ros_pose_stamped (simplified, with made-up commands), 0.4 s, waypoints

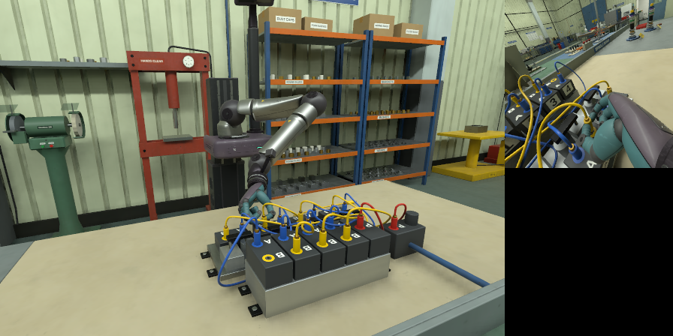R 599 -85 887, 77 20 -61, 26 -97 1, 0, tips 23 38 106, 18 61 108, 7 45 62, -10 43 55, -22 42 51. Base. Camera 1195 -350 1212, -90 35 -25, 37 93 -3
pose: {position: {x: 0.5988, y: -0.0854, z: 0.8873}, orientation: {x: -0.889, y: -0.117, z: -0.439, w: 0.054}}
gripper: {position: 0.0000}
thumb: {thumb_x: 0.0227, thumb_y: 0.0381, thumb_z: 0.1059}
index: {index_x: 0.0179, index_y: 0.0609, index_z: 0.1080}
middle: {middle_x: 0.0066, middle_y: 0.0450, middle_z: 0.0620}
ring: {ring_x: -0.0099, ring_y: 0.0430, ring_z: 0.0555}
little: {little_x: -0.0221, little_y: 0.0420, little_z: 0.0508}
base: {forward: 0.0000, left: 0.0000, turn_left: 0.000}

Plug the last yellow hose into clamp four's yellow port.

pose: {position: {x: 0.5989, y: -0.0845, z: 0.8806}, orientation: {x: -0.889, y: -0.117, z: -0.439, w: 0.056}}
gripper: {position: 0.0001}
thumb: {thumb_x: 0.0222, thumb_y: 0.0636, thumb_z: 0.0846}
index: {index_x: 0.0261, index_y: 0.0300, index_z: 0.0812}
middle: {middle_x: 0.0065, middle_y: 0.0449, middle_z: 0.0621}
ring: {ring_x: -0.0100, ring_y: 0.0432, ring_z: 0.0552}
little: {little_x: -0.0211, little_y: 0.0411, little_z: 0.0504}
base: {forward: -0.0001, left: 0.0002, turn_left: 0.000}
